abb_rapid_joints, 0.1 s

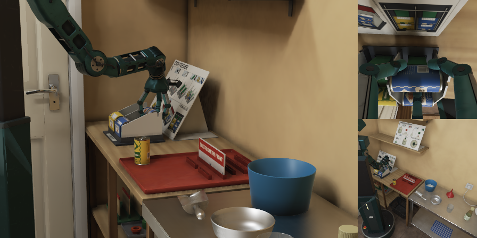R joints 21 30 67 29 -71 134, 575 -136 99, -2 4 -100, -93 -38 1, 57, tips 0 -31 150, 27 15 151, -42 24 152. Torso joints 821. Base. Camera -1314 -1400 587, 83 51 -22, 52 -85 1
MoveAbsJ [21.5,30.4,67.4,29.4,-70.7,134.2], vmax, fine, tool0;
g_MoveTo 56.8;
Set_thumb [0.0,-31.1,150.0];
Set_index [26.5,15.3,150.8];
Set_middle [-41.8,24.2,152.4];
Set_torso [821.4];
Set_base [0.0,0.0,0.0];

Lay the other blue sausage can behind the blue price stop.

MoveAbsJ [21.6,30.1,67.4,29.6,-70.5,133.9], vmax, fine, tool0;
g_MoveTo 42.2;
Set_thumb [0.0,-24.5,148.0];
Set_index [9.5,9.3,143.8];
Set_middle [-17.9,10.6,146.2];
Set_base [-0.3,0.0,0.0];
